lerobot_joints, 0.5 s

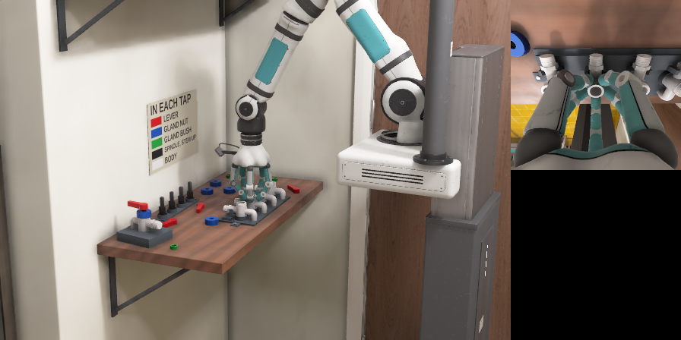R joints -6 28 124 0 28 145, 482 41 52, 0 0 -100, -76 -66 0, 25, tips 0 -20 147, 19 -6 147, 12 16 148, -13 17 146, -20 -6 146. Torso joints 705. Base. Camera -485 1873 666, 45 -86 -25, -89 -46 0
{"j1.pos": -5.6, "j2.pos": 28.3, "j3.pos": 124.2, "j4.pos": -0.5, "j5.pos": 27.5, "j6.pos": 145.0, "grip.pos": 16, "thumb_x.pos": 0.0, "thumb_y.pos": -20.1, "thumb_z.pos": 146.9, "index_x.pos": 19.2, "index_y.pos": -5.9, "index_z.pos": 146.8, "middle_x.pos": 11.9, "middle_y.pos": 16.5, "middle_z.pos": 147.7, "ring_x.pos": -12.5, "ring_y.pos": 17.5, "ring_z.pos": 146.1, "little_x.pos": -19.6, "little_y.pos": -6.4, "little_z.pos": 146.5, "t1.pos": 704.9, "forward.pos": 0.0, "left.pos": 0.0, "turn_left.pos": 0.0}

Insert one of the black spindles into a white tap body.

{"j1.pos": -5.5, "j2.pos": 27.0, "j3.pos": 124.5, "j4.pos": -0.4, "j5.pos": 28.4, "j6.pos": 145.0, "grip.pos": 26, "thumb_x.pos": 0.0, "thumb_y.pos": -28.3, "thumb_z.pos": 146.9, "index_x.pos": 27.2, "index_y.pos": -8.9, "index_z.pos": 146.8, "middle_x.pos": 17.0, "middle_y.pos": 23.4, "middle_z.pos": 146.4, "ring_x.pos": -16.2, "ring_y.pos": 22.5, "ring_z.pos": 147.1, "little_x.pos": -27.6, "little_y.pos": -9.4, "little_z.pos": 146.5, "t1.pos": 704.9, "forward.pos": 0.0, "left.pos": 0.1, "turn_left.pos": 0.0}
